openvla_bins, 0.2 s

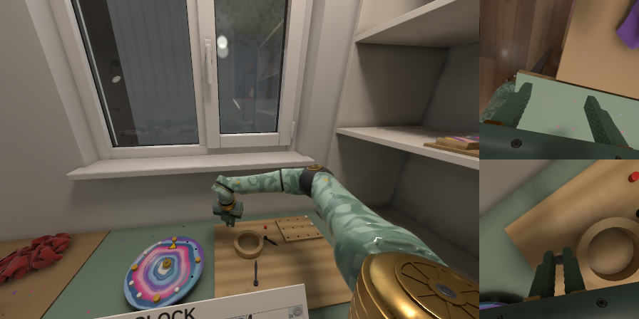R -39 268 673, 6 82 57, 97 8 -21, 12. L -567 370 136, 0 94 34, -17 -34 93, 70. Base. Camera 576, 0 -94 -35

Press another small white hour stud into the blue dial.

87 133 116 128 126 126 16 128 128 128 128 128 128 163 128 128 128
